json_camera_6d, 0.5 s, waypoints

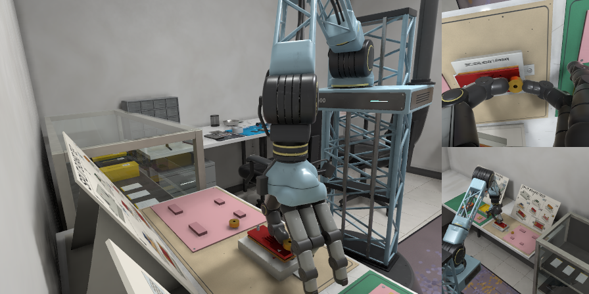R 130 190 520, 5 97 23, 38 20 -91, 19, tips 0 -22 157, 30 95 176, 0 20 160, -30 96 176. Camera 357, -6 -97 -24
{"arm": {"position": [0.130, 0.190, 0.520], "rotation": [0.925, -0.135, 0.354, 0.376, 0.196, -0.906], "gripper": 0.019, "thumb": [0.000, -0.022, 0.157], "index": [0.030, 0.095, 0.176], "middle": [0.000, 0.020, 0.160], "ring": [-0.030, 0.096, 0.176]}}

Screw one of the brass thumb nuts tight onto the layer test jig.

{"arm": {"position": [0.131, 0.190, 0.521], "rotation": [0.801, 0.097, -0.590, -0.596, 0.216, -0.774], "gripper": 0.004, "thumb": [0.000, -0.017, 0.155], "index": [0.030, 0.095, 0.176], "middle": [0.000, 0.011, 0.156], "ring": [-0.030, 0.096, 0.176]}}
